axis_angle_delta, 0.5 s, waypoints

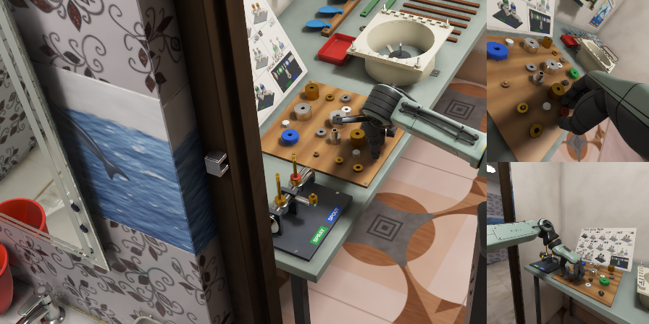R 353 317 24, 0 0 -100, 100 -2 0, 29, tips 19 32 149, 31 80 150, 8 80 150, -13 48 80. Camera -1084 283 1347, 71 18 -68, 15 -98 -10

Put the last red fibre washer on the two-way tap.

position: -0.1 -0.1 -0.5; rotation: 0.73 -0.62 0.30 0.1; gripper: 2.1; thumb: 0.0 0.5 0.0; index: 0.0 -0.4 0.0; middle: 0.0 -0.4 0.0; ring: 0.0 0.0 0.0
